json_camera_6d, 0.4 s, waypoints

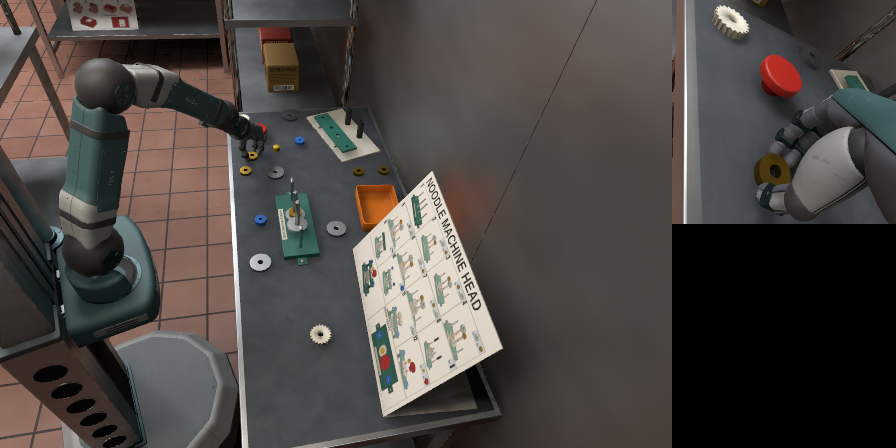R -257 -214 1356, -7 67 74, 50 -61 61, 26, tips 15 26 124, 24 66 125, 6 67 124. Base. Camera 883, 7 -68 -73
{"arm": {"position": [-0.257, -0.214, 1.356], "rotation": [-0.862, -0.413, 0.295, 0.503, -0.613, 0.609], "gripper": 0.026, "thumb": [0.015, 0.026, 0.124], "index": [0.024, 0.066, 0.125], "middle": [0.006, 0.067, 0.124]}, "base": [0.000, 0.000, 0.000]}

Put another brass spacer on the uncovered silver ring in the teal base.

{"arm": {"position": [-0.249, -0.236, 1.319], "rotation": [-0.857, -0.418, 0.301, 0.510, -0.609, 0.607], "gripper": 0.011, "thumb": [0.016, 0.039, 0.120], "index": [0.023, 0.059, 0.124], "middle": [0.006, 0.062, 0.123]}, "base": [0.000, 0.000, 0.000]}
